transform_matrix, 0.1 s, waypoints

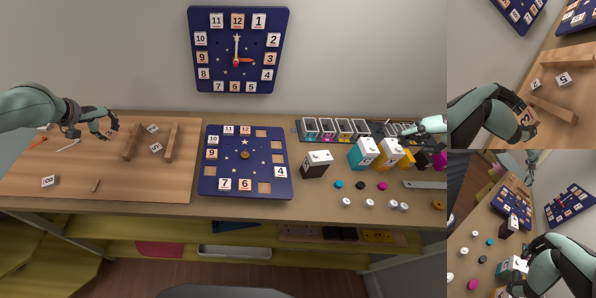R 467 -412 154, 0 0 -100, 41 91 0, 13, tips 14 22 91, 15 57 91, 5 37 62. L 542 355 90, 1 0 -100, -92 39 -1, 27, tips 12 -19 104, 18 -58 105, 3 -59 105. Base. Head 3 44. Camera 150 4 541, 61 4 -79, 5 -100 -1
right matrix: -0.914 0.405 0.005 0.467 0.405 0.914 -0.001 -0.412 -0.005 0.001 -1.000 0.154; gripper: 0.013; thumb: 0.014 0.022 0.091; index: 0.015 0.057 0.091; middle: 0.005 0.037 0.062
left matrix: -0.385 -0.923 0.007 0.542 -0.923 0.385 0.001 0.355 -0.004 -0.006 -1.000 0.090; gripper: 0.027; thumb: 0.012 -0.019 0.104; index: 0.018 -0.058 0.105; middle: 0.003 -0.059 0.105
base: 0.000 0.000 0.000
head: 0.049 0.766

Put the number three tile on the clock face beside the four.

right matrix: -0.914 0.405 0.005 0.467 0.405 0.914 0.002 -0.413 -0.003 0.004 -1.000 0.154; thumb: 0.015 0.021 0.091; index: 0.015 0.057 0.092
left matrix: -0.546 -0.838 -0.002 0.537 -0.838 0.546 0.002 0.287 -0.001 0.003 -1.000 0.118; gripper: 0.012; thumb: 0.013 -0.034 0.101; index: 0.017 -0.049 0.103; middle: 0.004 -0.055 0.104
base: 0.000 -0.001 0.000
head: 0.065 0.756
